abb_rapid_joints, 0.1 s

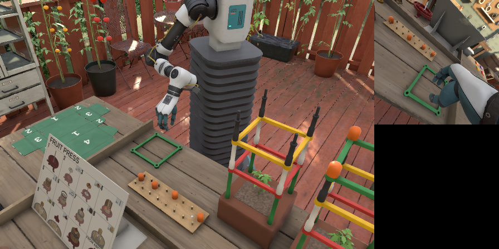R joints -24 33 125 -6 -84 74, 304 -411 130, 1 0 -100, 58 -82 1, 31, tips 15 24 125, 24 70 126, 6 70 125, -10 40 66, -21 39 59. Torso joints 399. Base. Camera 1276 -650 869, -76 26 -59, 32 95 0
MoveAbsJ [-24.1,33.4,125.0,-5.7,-84.1,73.6], vmax, fine, tool0;
g_MoveTo 30.8;
Set_thumb [14.5,24.0,124.7];
Set_index [23.8,69.8,125.6];
Set_middle [5.8,69.9,125.2];
Set_ring [-10.0,40.1,66.0];
Set_little [-21.1,39.1,59.2];
Set_torso [399.0];
Set_base [0.0,0.0,0.0];

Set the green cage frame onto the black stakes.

MoveAbsJ [-29.7,29.4,122.1,-11.0,-78.5,77.2], vmax, fine, tool0;
g_MoveTo 30.6;
Set_thumb [14.6,23.2,124.6];
Set_index [23.8,69.7,125.6];
Set_middle [5.8,69.8,125.2];
Set_ring [-10.1,39.9,65.1];
Set_little [-20.7,39.1,59.4];
Set_base [0.2,0.1,0.0];
